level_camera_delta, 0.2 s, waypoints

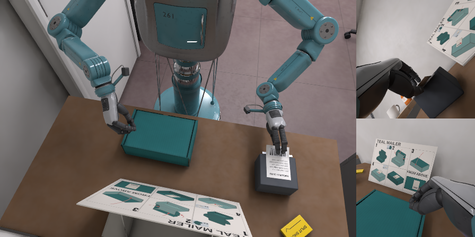R -174 733 420, 56 82 -13, -22 0 -98, 0, tips 14 41 124, 21 51 125, 4 49 125. L 320 790 359, 14 55 -82, 9 82 57, 11, tips 15 -34 125, 21 -60 126, 4 -60 126. Base. Camera 878, -2 85 53, 100 3 0

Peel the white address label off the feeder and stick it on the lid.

Rt501503499i500498499m501500500 L500495501500500500491t500495500i500505500m500506500 B500500500
